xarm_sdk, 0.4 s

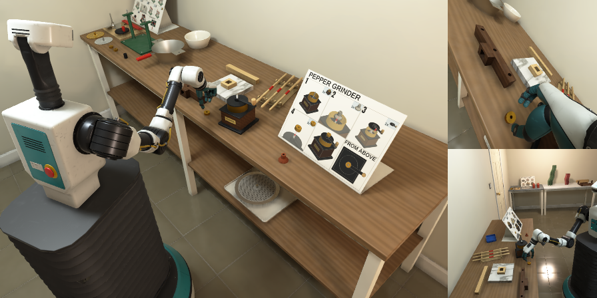R 668 -126 68, 0 0 -100, 100 6 0, 44, tips 15 18 125, 24 77 125, 6 76 125, -10 40 66, -21 39 60. Base. Camera -466 -822 909, 67 37 -65, 43 -90 -7
arm.set_servo_cartesian([667.9, -125.8, 67.9, -179.7, 0.0, 93.5])
arm.set_gripper_position(388)
arm.move_thumb(15.0, 17.5, 124.6)
arm.move_index(24.0, 76.5, 125.2)
arm.move_middle(6.4, 76.1, 125.1)
arm.move_ring(-9.9, 40.4, 65.7)
arm.move_little(-21.1, 38.8, 59.7)
base.move(0.0, 0.0, 0.0)

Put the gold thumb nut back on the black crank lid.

arm.set_servo_cartesian([667.6, -126.2, 54.6, -179.9, 0.1, 93.5])
arm.set_gripper_position(386)
arm.move_thumb(15.0, 17.8, 124.6)
arm.move_index(23.4, 77.1, 125.1)
arm.move_middle(6.4, 77.0, 125.0)
arm.move_ring(-9.9, 40.4, 65.5)
arm.move_little(-20.8, 38.8, 59.8)
